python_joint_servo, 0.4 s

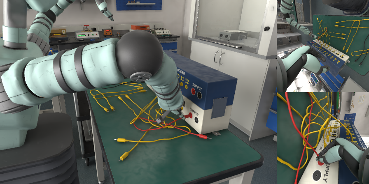R joints 115 60 -123 101 -6 -8 70, 616 -131 56, 62 -4 -78, 13 99 5, 0, tips 14 29 105, 14 42 105, 5 37 55. L joints 144 103 -91 102 151 -100 -45, 461 350 402, 64 28 -71, 0 93 37, 8, tips 12 -25 104, 13 -54 105, 6 -37 63. Torso joints 177. Base. Camera 218 -733 458, 31 87 -39, 94 -34 -1
right.servo_j([2.002, 1.043, -2.152, 1.770, -0.098, -0.135, 1.225])
right.gripper.move(0.000)
right.move_thumb(0.014, 0.029, 0.105)
right.move_index(0.014, 0.042, 0.105)
right.move_middle(0.005, 0.037, 0.055)
left.servo_j([2.517, 1.799, -1.594, 1.786, 2.635, -1.741, -0.784])
left.gripper.move(0.008)
left.move_thumb(0.012, -0.025, 0.104)
left.move_index(0.013, -0.054, 0.105)
left.move_middle(0.006, -0.037, 0.063)
torso.move(0.177)
base.move(0.000, 0.000, 0.000)

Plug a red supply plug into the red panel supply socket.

right.servo_j([1.977, 1.019, -2.132, 1.698, -0.113, -0.086, 1.211])
right.move_thumb(0.014, 0.043, 0.101)
right.move_index(0.016, 0.033, 0.101)
right.move_middle(0.005, 0.037, 0.054)
left.servo_j([2.508, 1.787, -1.598, 1.774, 2.630, -1.731, -0.794])
left.move_thumb(0.012, -0.024, 0.105)
left.move_middle(0.005, -0.037, 0.062)
